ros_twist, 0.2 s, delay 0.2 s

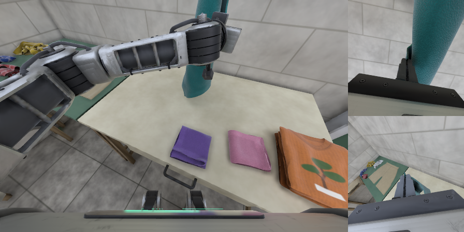R 583 -115 1353, 79 40 -47, 37 -92 -16, 3. L 539 -142 1116, 89 -43 -16, 44 90 5, 3. Base. Head 0 52. Camera 115 0 1238, 62 0 -79, 0 -100 0

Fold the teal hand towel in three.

right_twist: {linear: {x: -0.007, y: -0.001, z: 0.009}, angular: {x: 0.54, y: 0.30, z: -0.25}}
right_gripper: {position: 0.002}
left_twist: {linear: {x: -0.012, y: 0.045, z: 0.013}, angular: {x: 0.22, y: 0.01, z: -0.01}}
left_gripper: {position: 0.000}
cmd_vel: {linear: {x: 0.000, y: 0.000}, angular: {z: 0.00}}
head: {pan: 0.00, tilt: 0.00}
